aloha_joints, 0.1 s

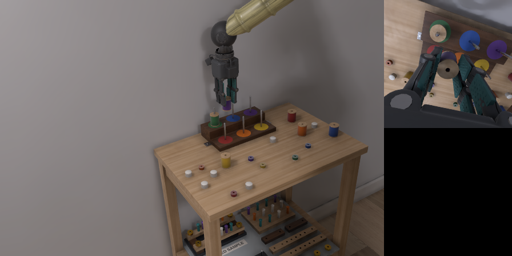R joints 127 1 30 79 -29 -56 49, 853 22 166, 0 0 -100, -23 -97 0, 30. Torso joints 623. Base. Camera -37 897 776, 68 -54 -50, -66 -75 -8
[2.215, 0.011, 0.526, 1.371, -0.510, -0.980, 0.860, 0.27, 0.623, 0.000, 0.000, 0.000]

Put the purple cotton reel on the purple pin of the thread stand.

[2.245, 0.080, 0.506, 1.404, -0.530, -0.995, 0.819, 0.22, 0.623, 0.000, 0.000, 0.000]
